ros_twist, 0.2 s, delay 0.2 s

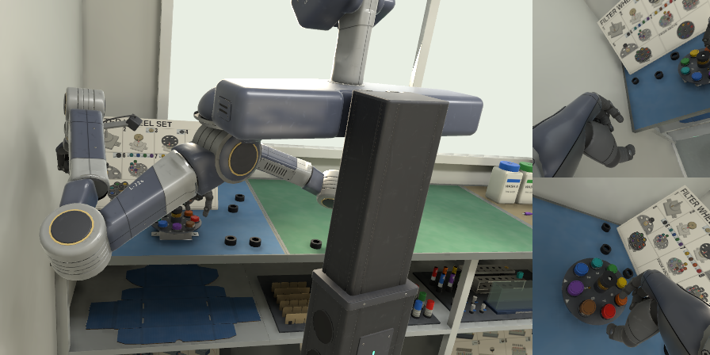R 489 102 81, 0 0 -100, 84 54 0, 29, tips 15 16 124, 15 78 126, 7 43 69, -10 41 60, -22 40 54. L 373 420 216, 0 1 -100, -100 0 0, 26, tips 15 -18 125, 15 -75 125, 7 -43 74, -10 -40 66, -22 -39 60. Base. Camera -666 556 613, 82 -48 -32, -47 -88 11

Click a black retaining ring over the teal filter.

right_twist: {linear: {x: 0.152, y: -0.209, z: 0.003}, angular: {x: 0.01, y: 0.00, z: -0.87}}
right_gripper: {position: 0.031}
right_thumb: {thumb_x: 0.000, thumb_y: 0.000, thumb_z: 0.000}
right_index: {index_x: 0.000, index_y: 0.000, index_z: 0.000}
right_middle: {middle_x: 0.000, middle_y: 0.000, middle_z: 0.000}
right_ring: {ring_x: 0.000, ring_y: 0.000, ring_z: 0.000}
right_little: {little_x: 0.001, little_y: -0.003, little_z: 0.006}
left_twist: {linear: {x: 0.000, y: 0.000, z: 0.000}, angular: {x: 0.00, y: 0.00, z: 0.00}}
left_gripper: {position: 0.026}
left_thumb: {thumb_x: 0.000, thumb_y: 0.000, thumb_z: 0.000}
left_index: {index_x: 0.000, index_y: 0.000, index_z: 0.000}
left_middle: {middle_x: 0.000, middle_y: 0.000, middle_z: 0.000}
left_ring: {ring_x: 0.000, ring_y: 0.000, ring_z: 0.000}
left_little: {little_x: 0.000, little_y: 0.000, little_z: 0.000}
cmd_vel: {linear: {x: 0.000, y: 0.000}, angular: {z: 0.00}}
